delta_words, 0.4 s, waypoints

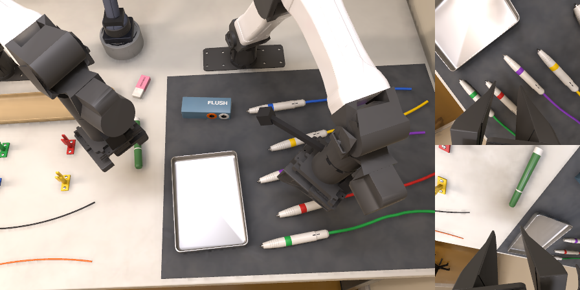R -219 647 323, 18 97 -17, 75 -2 66, 42. L 106 665 275, -22 97 2, 64 13 75, 38. Camera 758, -3 90 44, 100 4 0

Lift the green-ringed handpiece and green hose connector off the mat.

R right 21 up 3 near 35 tipnear 8 ccw 21 tipright 5 L right 30 down 10 near 53 tipaway 2 ccw 23 tipleft 6
